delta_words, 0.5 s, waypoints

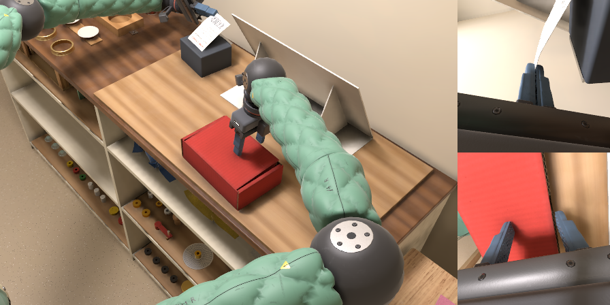R 58 842 832, -11 99 9, 78 3 63, 59. L -38 794 1328, 76 -11 -64, 33 92 23, 0. Base. Camera 939, 1 72 69, 100 -1 0

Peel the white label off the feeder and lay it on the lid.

R left 2 up 13 near 2 tipaway 4 tipright 5 close 1 L left 1 up 36 near 60 tipnear 2 ccw 1 tipleft 3 open 1 B500500500
